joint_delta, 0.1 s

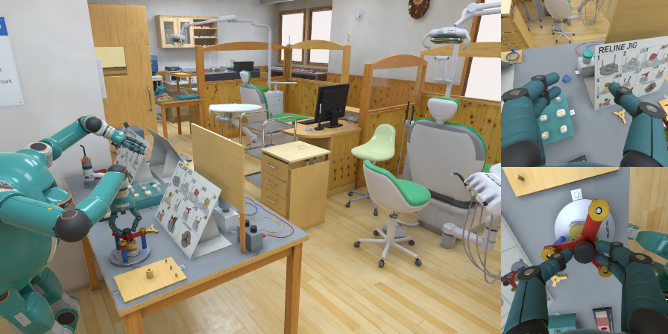R joints 80 60 -54 118 90 -99 -115, 407 -166 111, 1 0 -100, -99 -15 -1, 33, tips 0 -26 145, 12 25 146, -12 25 147. L joints 89 84 -45 138 -117 83 -13, 484 215 314, 82 -5 -57, -3 -100 5, 73, tips 0 46 145, 12 -45 147, -12 -44 147. Torso joints 467. Base. Camera 549 -1422 801, 26 90 -35, 96 -28 -1

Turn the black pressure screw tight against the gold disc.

R501498499500495497332501t500500500i500500500m500500500 L500500500500500500500501t500501500i500499500m500500500 B500500500
